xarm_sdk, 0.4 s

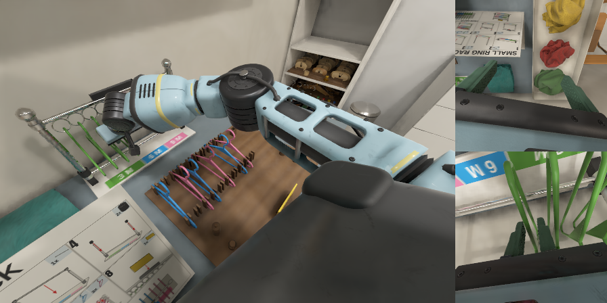R 756 -29 138, 62 15 -77, -23 97 0, 22. L 314 443 461, 0 0 -100, 0 100 0, 110. Base. Head -37 47. Camera 188 -48 539, 54 -41 -73, -61 -80 0
right.set_servo_cartesian([755.7, -28.7, 138.2, 179.9, 39.5, -166.5])
right.set_gripper_position(167)
left.set_servo_cartesian([314.4, 443.3, 461.3, 180.0, 0.2, -180.0])
left.set_gripper_position(850)
base.move(0.0, 0.0, 0.0)
head.move(-37.3, 46.9)

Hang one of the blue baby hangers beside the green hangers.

right.set_servo_cartesian([722.3, -35.9, 178.3, 180.0, 39.5, -166.5])
